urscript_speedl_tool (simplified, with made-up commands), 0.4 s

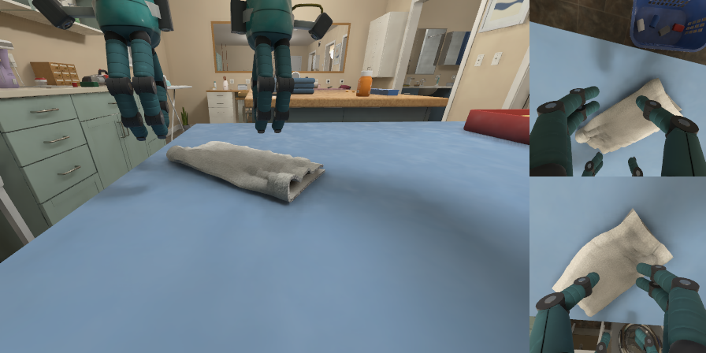R -1 46 321, -4 100 -1, 21 0 -98, 51, tips 0 -35 145, 12 34 146, -12 34 147. L -144 47 286, 4 100 1, -21 0 98, 51, tips 0 35 146, 12 -34 147, -12 -34 146. Base. Head 0 24. Camera 132, 0 41 91, 100 0 0

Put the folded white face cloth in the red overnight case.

right: speedl(in_tool([0.001, -0.055, 0.004, -0.03, -0.03, -0.55]), a=5)
right: rq_move(150)
right: set_thumb([0.000, 0.000, 0.000])
right: set_index([0.000, 0.000, 0.000])
right: set_middle([0.000, 0.000, 0.000])
left: speedl(in_tool([-0.052, -0.014, 0.005, -0.01, -0.04, -0.56]), a=5)
left: rq_move(151)
left: set_thumb([0.000, 0.000, 0.000])
left: set_index([0.000, 0.000, 0.000])
left: set_middle([0.000, 0.000, 0.000])
set_base([0.000, 0.000, 0.000])
set_head([0.00, 0.00])
